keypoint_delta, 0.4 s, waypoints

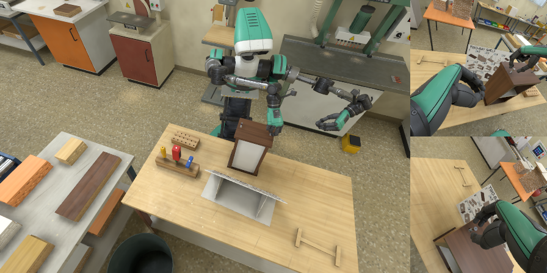R 374 828 674, -2 100 7, 20 7 -98, 20, tips 15 29 124, 24 64 126, 6 65 125, -10 40 66, -22 39 59. L 613 800 702, -74 60 29, 29 -10 95, 0, tips 16 -42 123, 23 -53 125, 6 -51 125, -10 -41 60, -22 -41 55. Base. Camera 1209, 2 80 60, 100 -3 0

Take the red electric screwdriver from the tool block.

R500468501499500503501501495t500499500i500500500m500500500r500500500l500500500 L500499500t500498500i500501500m500501499r500501501l500501501 B500500500
